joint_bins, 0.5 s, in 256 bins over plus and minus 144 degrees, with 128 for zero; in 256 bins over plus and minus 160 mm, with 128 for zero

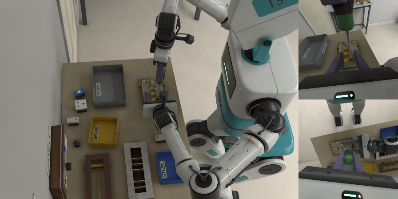R joints 116 16 -84 92 -64 101 -86, 390 -20 194, 0 1 -100, 24 97 1, 29. L joints 87 45 -104 118 -75 20 -28, 402 -49 29, 9 -85 -51, -99 -11 0, 50. Torso joints 205. Base. Camera 510 872 1243, -6 -59 -80, -100 2 5

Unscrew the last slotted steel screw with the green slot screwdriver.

133 128 122 128 133 124 170 1 128 128 128 128 128 128 128 100 127 128 128 128
